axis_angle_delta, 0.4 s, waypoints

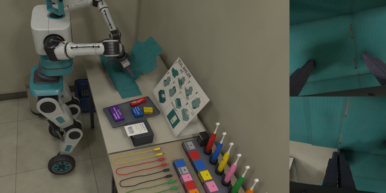R 522 -77 862, 45 7 -89, -16 99 0, 3. L 462 107 816, 14 2 -99, -12 99 0, 119. Base. Camera 138 -1569 1997, 24 72 -65, 97 -24 9

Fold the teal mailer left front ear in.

right position: -3.6 -0.5 -4.4; rotation: -0.08 1.00 -0.04 2.8; gripper: 0.0
left position: 0.1 0.2 -2.0; rotation: 0.94 0.10 0.33 0.1; gripper: 12.0
base: 0.0 0.0 0.0
